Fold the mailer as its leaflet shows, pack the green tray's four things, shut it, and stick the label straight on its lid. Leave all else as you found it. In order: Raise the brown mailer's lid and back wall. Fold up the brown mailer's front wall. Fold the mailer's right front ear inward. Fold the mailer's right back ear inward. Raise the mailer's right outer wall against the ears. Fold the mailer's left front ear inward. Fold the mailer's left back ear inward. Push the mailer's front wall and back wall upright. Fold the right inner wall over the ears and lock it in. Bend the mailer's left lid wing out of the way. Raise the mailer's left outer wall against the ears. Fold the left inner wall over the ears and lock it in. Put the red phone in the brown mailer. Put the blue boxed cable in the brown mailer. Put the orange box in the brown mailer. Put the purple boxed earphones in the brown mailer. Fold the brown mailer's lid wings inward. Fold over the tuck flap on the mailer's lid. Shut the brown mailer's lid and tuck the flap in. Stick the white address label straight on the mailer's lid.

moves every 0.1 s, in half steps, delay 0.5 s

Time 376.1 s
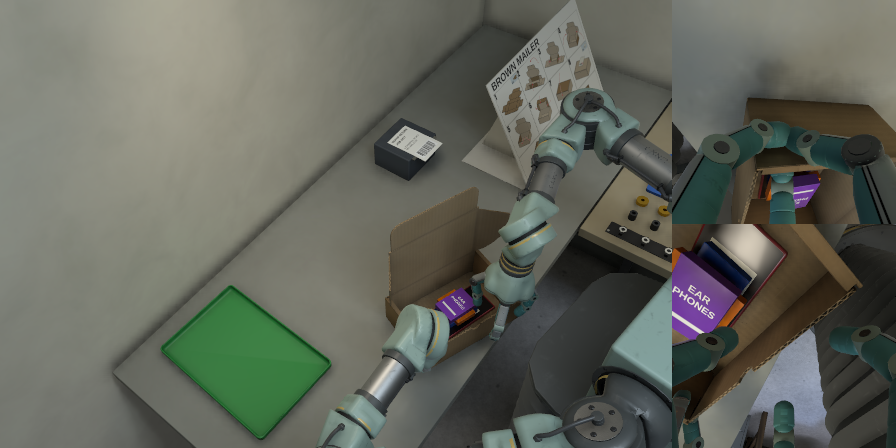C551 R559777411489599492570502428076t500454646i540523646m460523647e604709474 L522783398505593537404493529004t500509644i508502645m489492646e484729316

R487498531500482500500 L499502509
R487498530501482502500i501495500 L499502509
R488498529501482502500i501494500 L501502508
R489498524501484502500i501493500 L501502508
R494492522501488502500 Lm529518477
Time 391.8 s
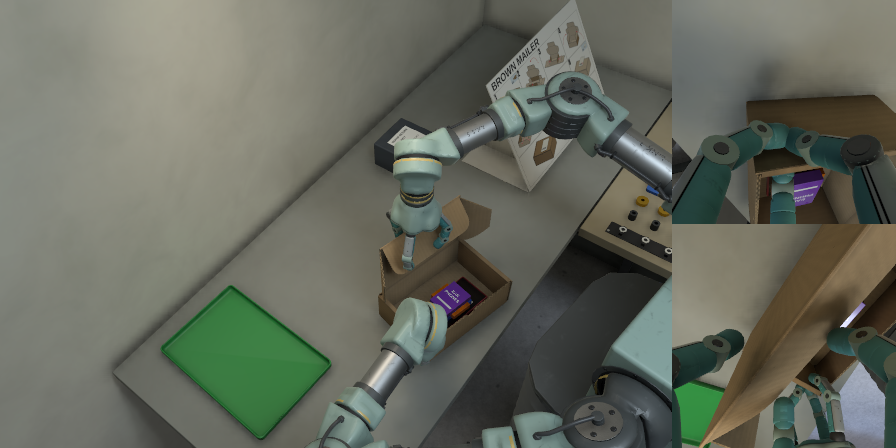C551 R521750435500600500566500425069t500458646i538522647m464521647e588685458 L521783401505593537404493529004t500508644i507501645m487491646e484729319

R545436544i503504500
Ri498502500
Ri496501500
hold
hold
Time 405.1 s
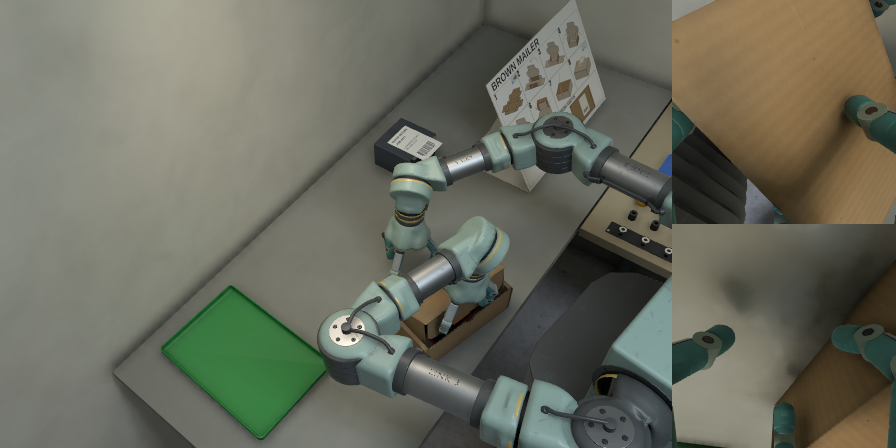C551 R517786448494599487557493418080t500451646i542524646m458524646e590712463 L540771416490598515444482581098t500557646i549471647m451472647e492715363

Li500504500
R503498501
Lt500496501
hold
hold
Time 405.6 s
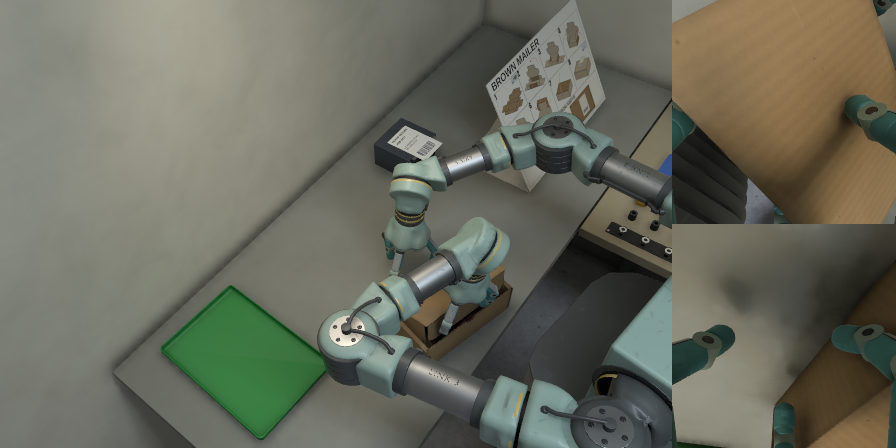C551 R517786448494599487557493418080t500451646i542524646m458524646e590712463 L540772416490598515444482581098t500558646i549471647m451472647e492715363

L502506495489500494500
L504508494483500490500t500498501i501503500m498499500
L507510491476500484500
L507510491473500483500t500500501i503502500m497499500
L505512491472502481500
L502512495475502482500t500499500
L501514497481502486500t500499500
L501514497
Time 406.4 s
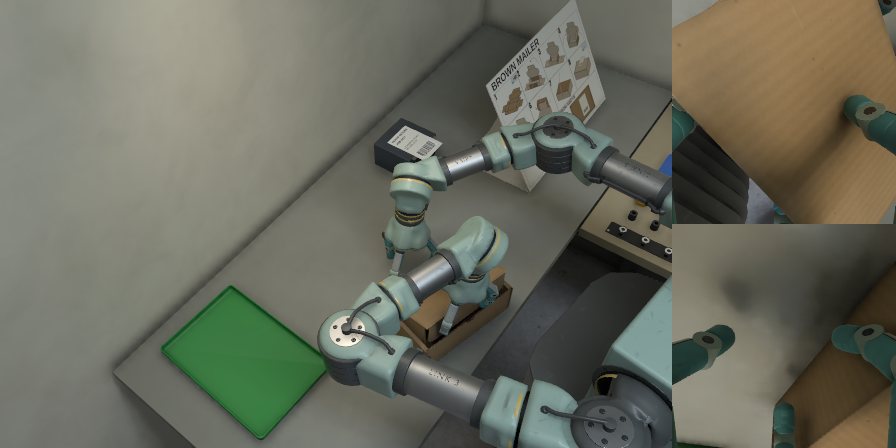C551 R517786449494599487557493418080t500451646i542524646m458524646e590712463 L540772416492599512444486581098t500557647i549471647m451472647e492715363

L501512497491500495500
L503506497t500498500i499499500
Li499498500
Li499497500
Lt500498500
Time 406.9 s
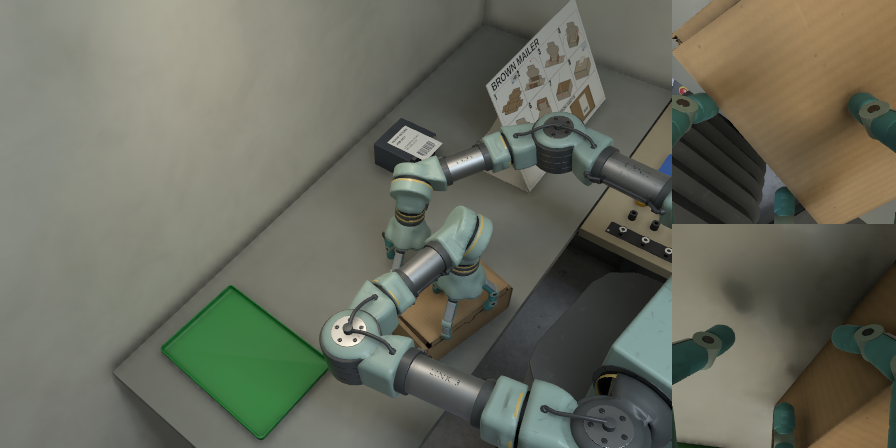C551 R517786449494599487557493418080t500451646i542524646m458524646e590712463 L541774414502600498443503582104t500560647i553470647m448471647e493717364

Li500499500
Lt500497500
hold
R501498502 L503494497
R497498508 L503480497t500497500
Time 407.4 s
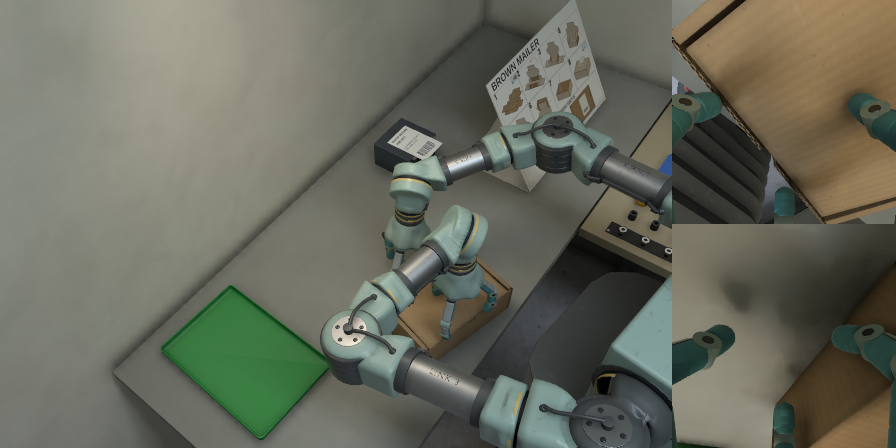C551 R517786449494599487557493418080t500451646i542524646m458524646e590712463 L541775414503600496443505582103t500560647i551471647m448471647e493718364

R495494513 L497464497
R495490515 L486454497t500501500
R503478516t500509500i493496500m507496500 L467452494504496498500t500493500i493504500m507503500
R513466516502496499500t500503500i496498500m504497500 L441456488509488496500t500489500i490506500m510505500
R525452518502494499500t500512498i485491497m515491497 L415458484517480495500i490506500m510505500
R533442516502492499500t500505500i496497500m504497500 L392460481521476493500t500494500i490506500m510506500
R538436519501492502500t500511501i491495501m509495501 L381460477523474492500t500496500i490506500m510506500
R543436519501488506500t500510501i492496501m508496501 L376462470523474492500t500489500i490506500m510506500
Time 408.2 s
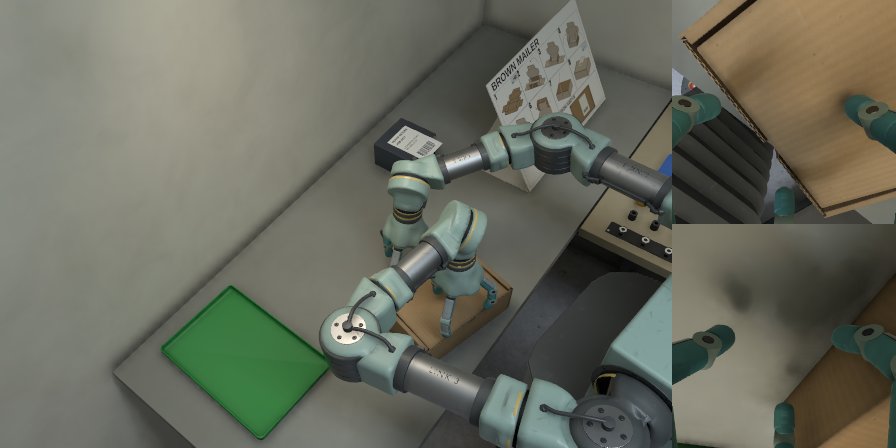C551 R516786450494599487557493418080t500451646i542524646m458524646e589712463 L540771414504600495443507582102t500558647i551470647m448471647e493715364

R545438520500486511500i494497500m506497500 L381462459519462490500t500489500i490506500m511506500
R547440519499482513500t500508498i489494497m511494497 L386462446512444482500t500488500i489506500m511506500
R547440519500482515500t500502500i498498500m502498500 L393462432504426474500t500488500i489506500m511507500
R547442519500482515500t500506498i492495497m508495497 L398462419500416470500t500489500i495503500m505503500
R547442519500482515500t500514495i483490492m517490492 L403464411499412468500t500495500i495503500m505503500
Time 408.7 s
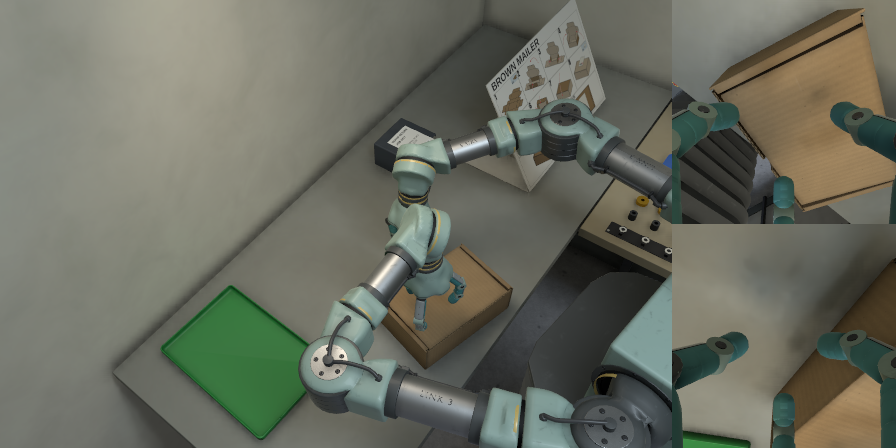C551 R520777454494599488560493420057t500463646i532518646m468518646e593706466 L524763412508600505434501575074t500546647i538478647m462478647e485712348

R547442519500482515500t500502500i497499500m503499500 L406464407499410468500i498501499m503501499
R539450516501486513500t500495502i507504503m493504503 L423468422500426474500t500495498i491505497m510506496
R528468510t500491504 L450478449499452483500t500498500i499501500m501501500
R515484505 Lt500495498i494503498m506504498
Lt500501501i503498502m496498502
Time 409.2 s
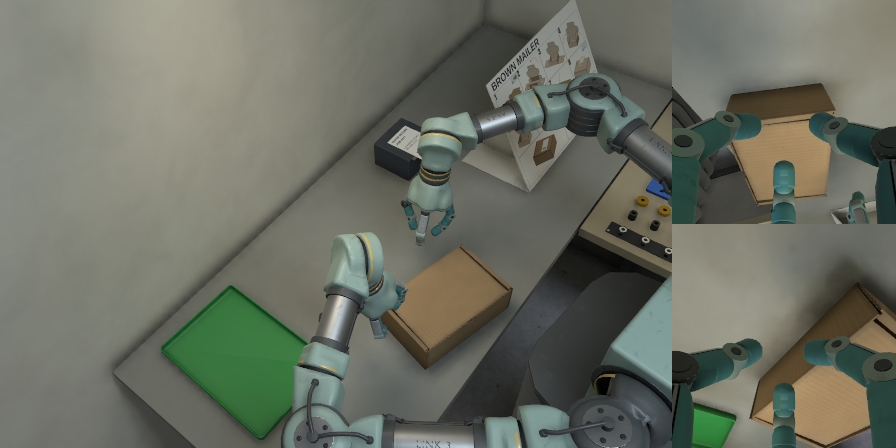C551 R528767458488598487568498426036t500473646i522513646m478513646e606699474 L503757403514597517414504550042t500530647i524486647m475486647e481713322

Lm497498501
hold
Li502499500
R504498498500498500500
L504496500
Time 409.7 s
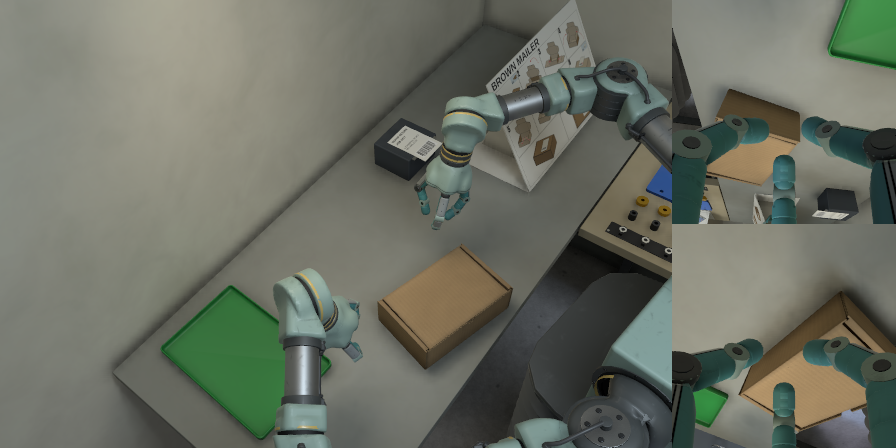C551 R535757461481597486574505433036t500473647i522513646m478513646e616695479 L487751388522594527402522502028t500524646i518489646m482490646e482713305

L505496502
hold
hold
hold
hold
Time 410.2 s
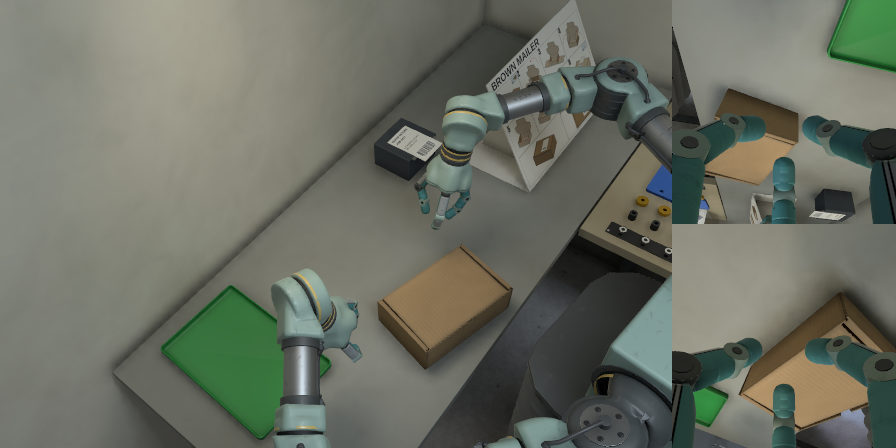C551 R535757461481597486574505433038t500473647i523513646m477513646e616695479 L487751388522594526402522501033t500525647i521488647m479488647e482713305

hold
R501498497499498503500 L504498498
R498500494498494505500e497502499
R493502490496486510500
R489506485494480516500e501510502
R485506480492474521500e506514504
R479508476490468528500e504520505
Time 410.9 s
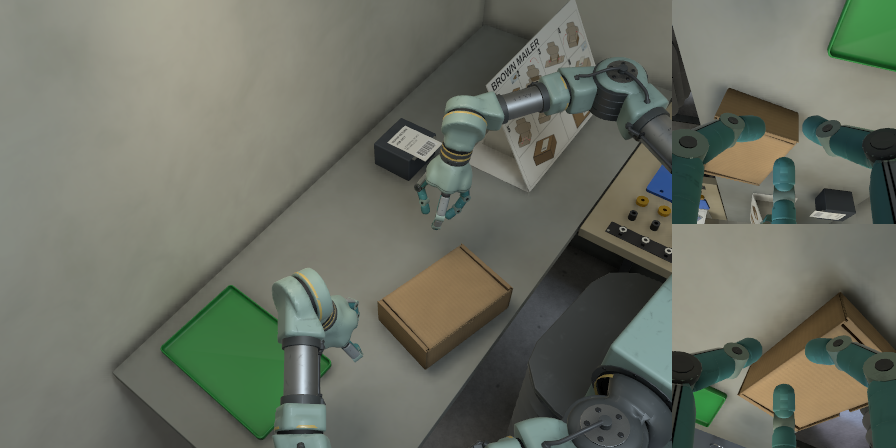C551 R535757461481597486575505434038t500473647i523513646m477513646e616695479 L487751388522594526402522502033t500525647i521488646m479488647e482713305

R475508472490464533500e507528506
R471506469490460539500e512536508
R467504468492458547500e519536509
R463498470493458555500e519538509
R462494473495460561500e524542510
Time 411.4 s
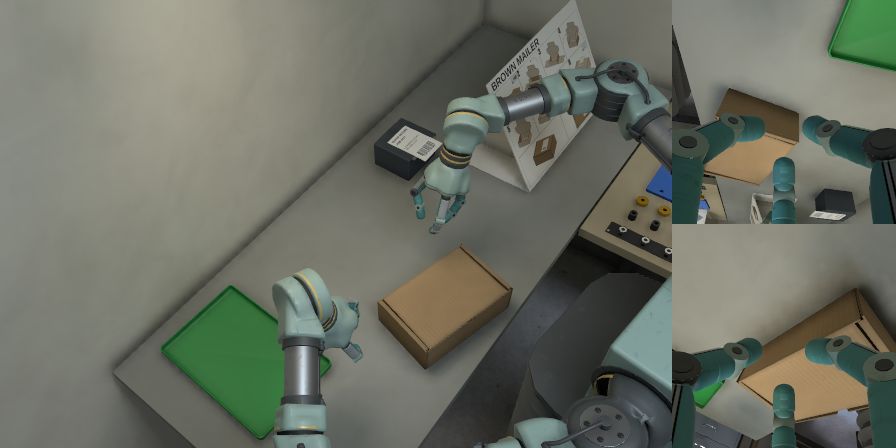C551 R532758458475595480581509443038t500473647i523513646m477513646e617696479 L487751388522594526402522502033t500525647i521488646m479488647e482713305

R460488478498464566500e524544510
R459480485502470571500e525544509
R459476496506476576500e527546508
R460472508511484578500e534550507
R463470526518494579500e535552507
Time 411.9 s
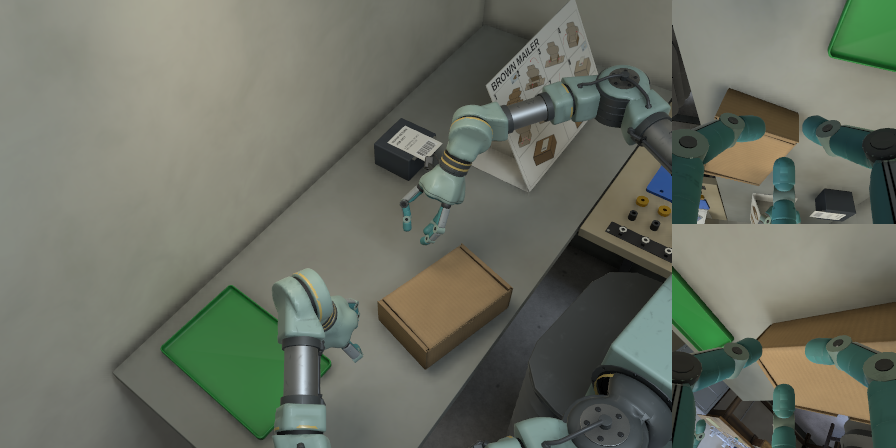C551 R525759452456583465588532466038t500473647i523513646m477513646e620702481 L487751388522594526402522502033t500525647i521488646m479488647e482713305

R468468542527504578500e535554505
R475472558533514573500e536552504
R486476573540524568500e536554502
R495484591545534559500
R507492603550542551500e541550500
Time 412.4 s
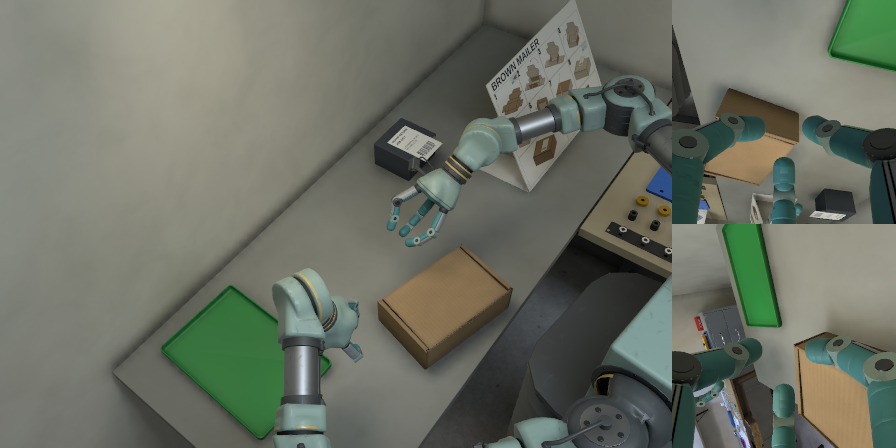C551 R515755450430556456568572483038t500473647i523513646m477513646e626709483 L487751388522594526402522502033t500525647i521488646m479488647e482713305

R520502613554548540500e539548499
R533514619557552528500e538550497
R548524623559556516500e540546496
R558532621559556505500e537540495
R570540618559556495500e533536495
